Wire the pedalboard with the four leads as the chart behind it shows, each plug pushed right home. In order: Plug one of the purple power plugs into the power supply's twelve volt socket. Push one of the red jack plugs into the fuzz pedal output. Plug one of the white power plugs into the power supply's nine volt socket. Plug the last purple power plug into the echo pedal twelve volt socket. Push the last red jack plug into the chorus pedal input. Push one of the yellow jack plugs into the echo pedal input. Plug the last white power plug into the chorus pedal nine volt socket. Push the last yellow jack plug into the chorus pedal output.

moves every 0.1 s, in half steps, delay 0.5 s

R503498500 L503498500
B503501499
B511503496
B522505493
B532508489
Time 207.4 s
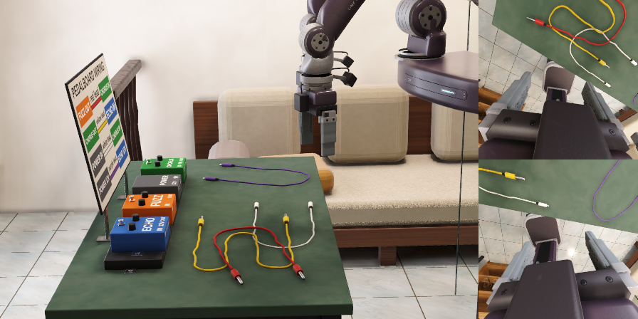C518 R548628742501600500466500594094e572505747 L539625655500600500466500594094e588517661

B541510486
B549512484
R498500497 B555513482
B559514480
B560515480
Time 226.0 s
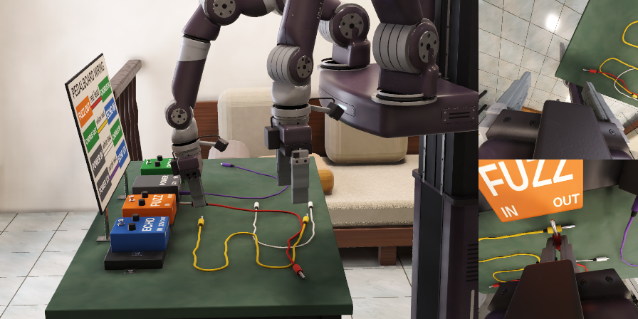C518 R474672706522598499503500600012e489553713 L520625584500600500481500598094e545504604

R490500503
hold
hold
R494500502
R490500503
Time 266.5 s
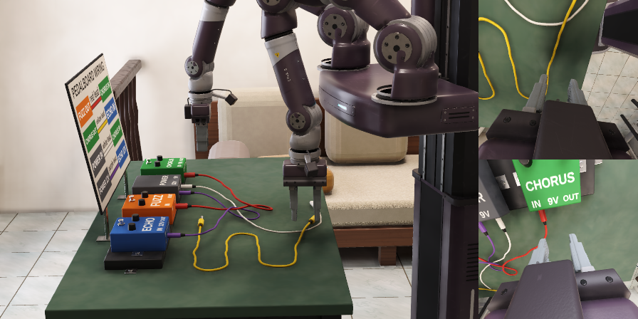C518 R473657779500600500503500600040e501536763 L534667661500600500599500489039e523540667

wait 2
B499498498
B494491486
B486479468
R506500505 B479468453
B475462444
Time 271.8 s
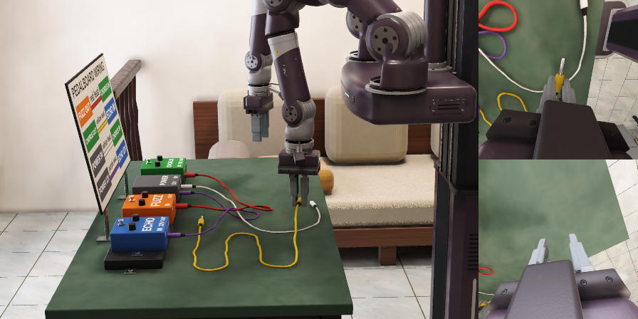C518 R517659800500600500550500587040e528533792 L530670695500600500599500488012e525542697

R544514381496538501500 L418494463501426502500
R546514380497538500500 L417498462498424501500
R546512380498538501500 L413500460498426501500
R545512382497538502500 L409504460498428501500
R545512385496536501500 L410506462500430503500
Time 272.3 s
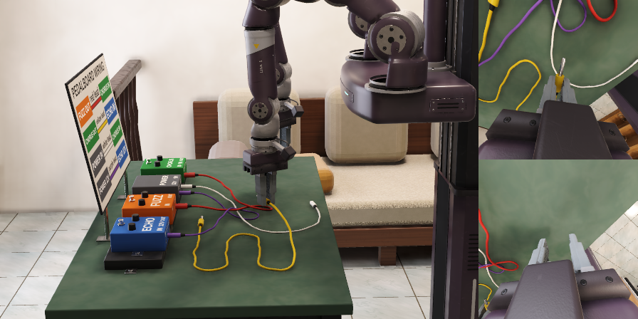C518 R529663769500600501577499564040e520536770 L508667687501600500584500554012e518539683

R540510396494532499500 L417508464500436503500
R534508418497526500500 L433508473498450501500
R523506443497518500500 L451506481498466501500
R510504470 L474502492500482503500
R503500490497502500500
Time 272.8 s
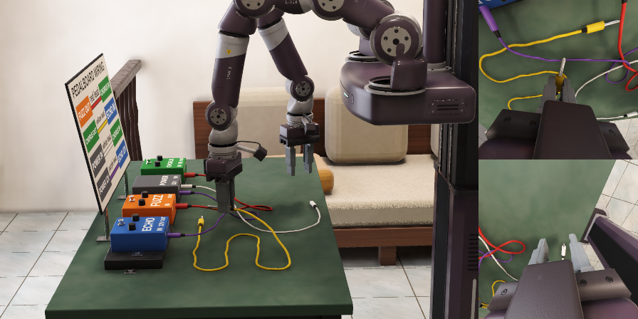C518 R540666738500600502594500534040e521542730 L485668677501600500531500595012e509544672

hold
R501500502
L503498500
Re500500500 Le512510499
hold
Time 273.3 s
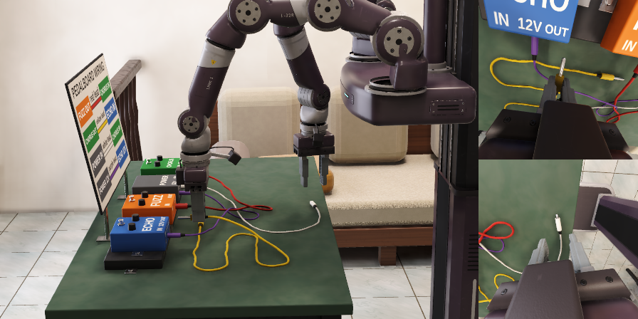C518 R545668725500600501598500520040e530543713 L473670672500600500503500600012e507550668

hold
L499500476
L496502451499498498500
L494504435
L495508432
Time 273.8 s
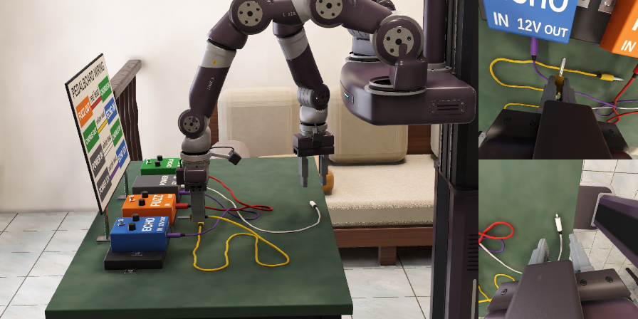C518 R545668725500600500598500520040e530543713 L473669672500600500504500600012e508551668

L493514436
L493520446
L488518469
L481510491
L480502503
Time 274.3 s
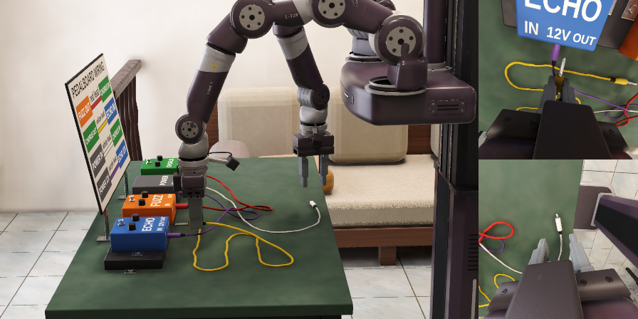C518 R545668725500600500598500520040e530543714 L472671662501600500503500600012e508552662

L482498503
L491498502
hold
hold
hold
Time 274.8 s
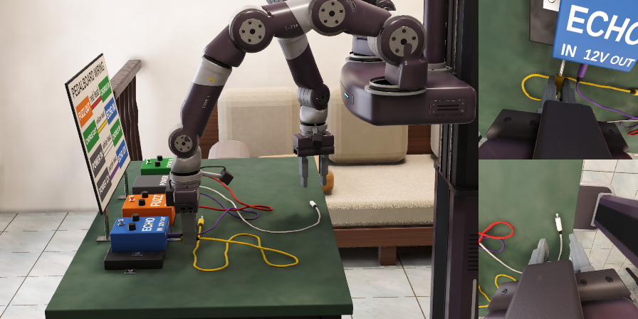C518 R545668725500600500598500520040e530543714 L468675652501600500503500600012e506558655

L491496502
L482496503
L477496502
L474496502
L468496501
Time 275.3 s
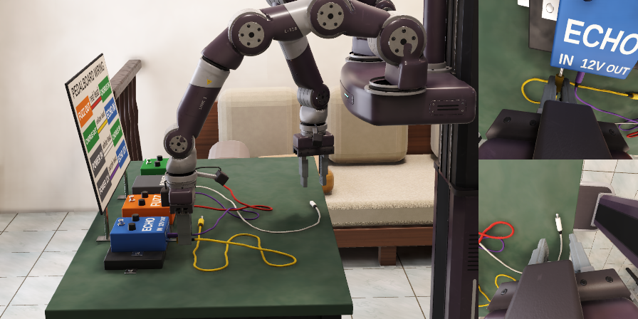C518 R545668725500600500598500520040e530543714 L466675652501600500503500600012e506559655

L467494502
L467494502
L466494500
L481494501
L503494500
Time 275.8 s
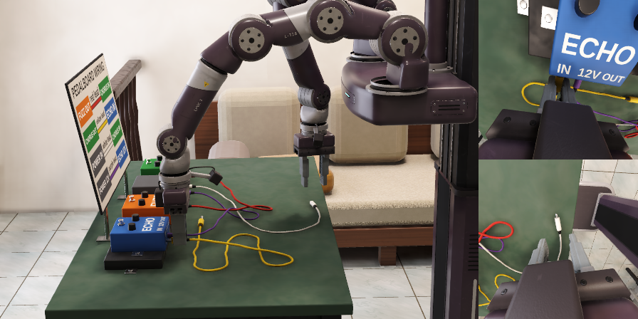C518 R546668725500600500598500520040e530543714 L463675653503600500503500600012e505563655

L506494501
L506492501
hold
hold
L504496502
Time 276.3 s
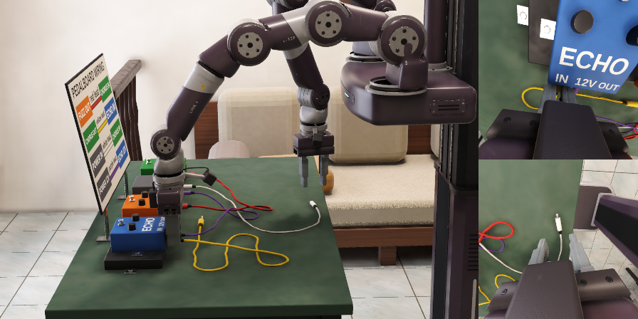C518 R545668725500600500598500520040e530543714 L460676653502600500503500600012e505564655

hold
L504496502500500500500
hold
L503498500
hold
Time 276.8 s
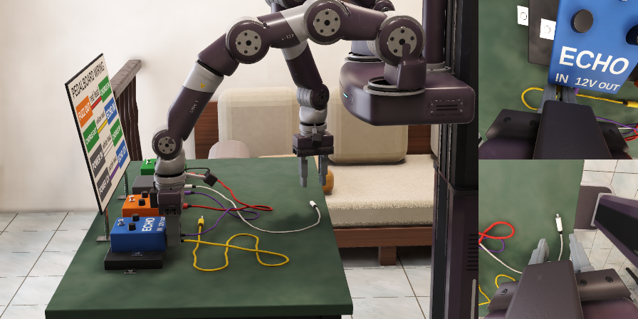C518 R545668725500600500598500520040e530543713 L460676653501600500503500600012e505563655

hold
hold
R503526508500502500486 L503498500500500500511
R505552514497504500484 L504494502
R504556512 L506474501498500501500
R503546508 L508450501
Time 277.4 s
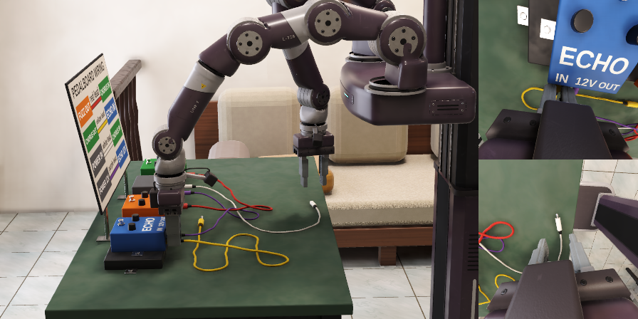C518 R545668725500600500598500520040e530543713 L460676653501600500503500600012e505564655

R504536505 L508432501
R504526502 L508428501
R503516500 L507438502
L504456502
R500502500 L503478500
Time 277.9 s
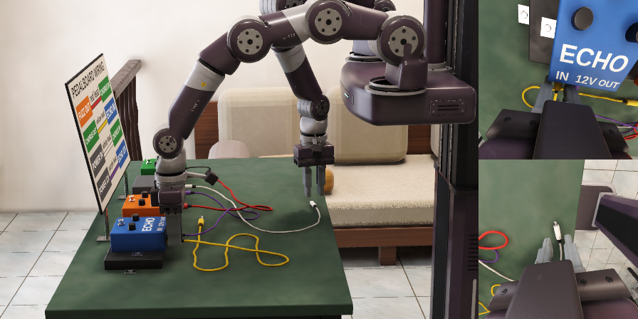C518 R546678727501600499598500518024e526556715 L461672653500600500503500600023e505558655

L503492500
hold
R501498502500500500476
hold
hold
